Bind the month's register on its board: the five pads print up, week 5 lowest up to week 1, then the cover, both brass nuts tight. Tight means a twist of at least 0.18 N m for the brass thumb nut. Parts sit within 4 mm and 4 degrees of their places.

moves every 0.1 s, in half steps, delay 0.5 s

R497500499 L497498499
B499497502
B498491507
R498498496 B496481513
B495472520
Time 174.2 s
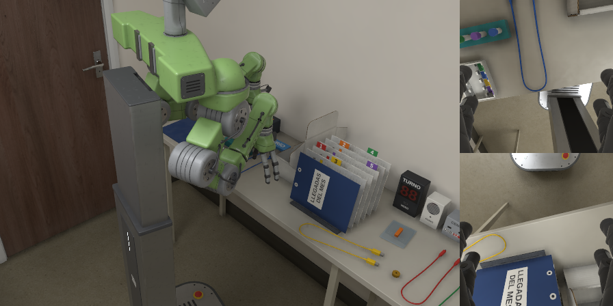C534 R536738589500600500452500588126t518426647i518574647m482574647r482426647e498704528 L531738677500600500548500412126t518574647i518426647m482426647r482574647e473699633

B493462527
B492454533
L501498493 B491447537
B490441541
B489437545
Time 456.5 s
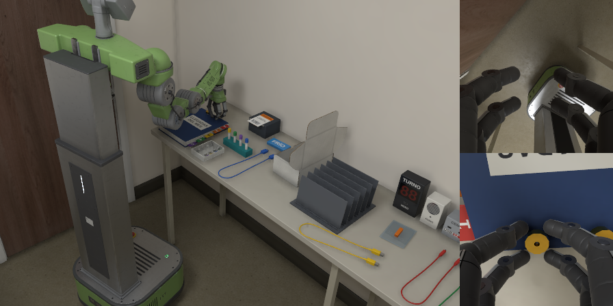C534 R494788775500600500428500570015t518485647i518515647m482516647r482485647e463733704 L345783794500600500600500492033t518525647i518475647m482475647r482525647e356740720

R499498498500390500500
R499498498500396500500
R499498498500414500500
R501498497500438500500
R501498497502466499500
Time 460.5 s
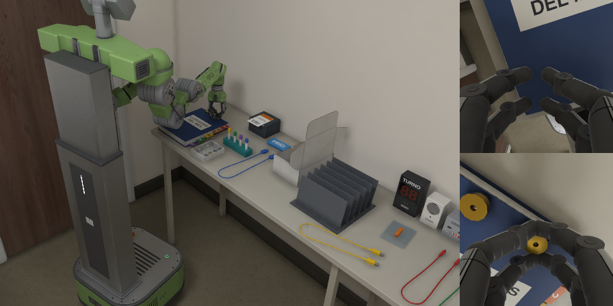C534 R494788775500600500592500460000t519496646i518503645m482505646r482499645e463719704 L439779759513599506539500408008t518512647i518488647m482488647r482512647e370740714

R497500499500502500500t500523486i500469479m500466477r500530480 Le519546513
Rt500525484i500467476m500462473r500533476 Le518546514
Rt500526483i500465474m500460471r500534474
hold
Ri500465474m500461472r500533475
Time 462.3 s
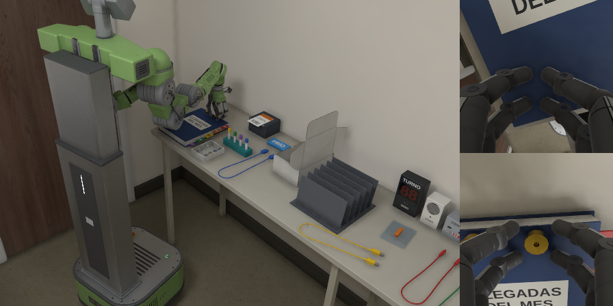C534 R494788775500600500566500425032t519476646i518524647m482523647r482476646e463726704 L441785757513599505538500407008t518512647i518488647m482488647r482512647e369743714

R506500493493388499500 L497528499
R508500494493388499500e501522506 L497528499m500500501e504538503
R509500496493386499500 L496528497498500501500
R513500499494386496500 Lm500500502r500500502
R514498502495386494500
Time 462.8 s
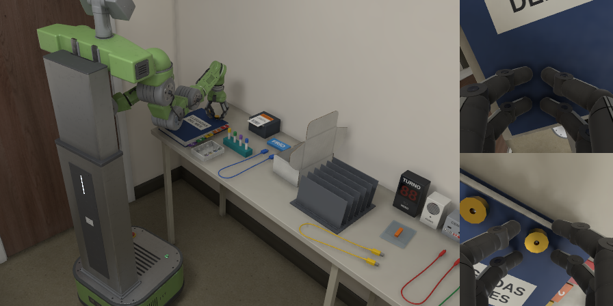C534 R494788774500600500598500480031t519477647i518524647m482523647r482476646e463728704 L441788757513599506538500407008t518512647i518488647m482488646r482512646e369744714

R513498505497388493500
R511496510497388493500
R508500512498388496500 Lr500500503
R500500515499386498500 Lm500500503
R498500514500386500500
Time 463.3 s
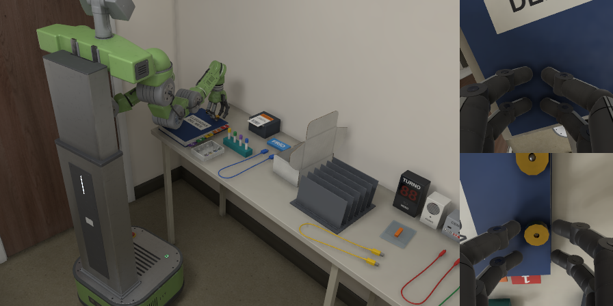C534 R497788773505600496562500578031t519477647i518524647m482523647r482476646e463734705 L441788757512599505538500407008t518512647i518488647m482488645r482512645e370746714

R493500514500386500500
R491500513500386500500
R488500512500388500500 Lm500499502
R486500509500390500500e504518500 Le496526497
R487500506500394500500
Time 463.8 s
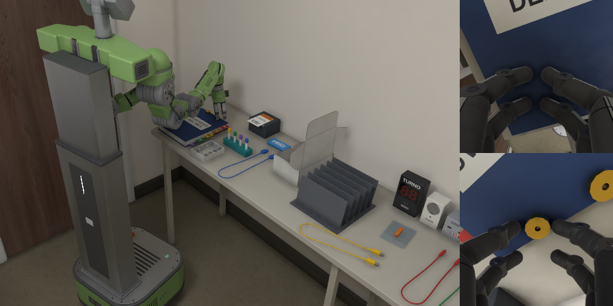C534 R498788776510599503467500595031t519477647i518524647m482523647r482476646e462739704 L441788757512599505538500407008t518512647i518488647m482488646r482512646e370745714

R490502502500412500500
R492500502500436500500
R496500500500466500500
R498500501500488500500 Lr500501502
hold
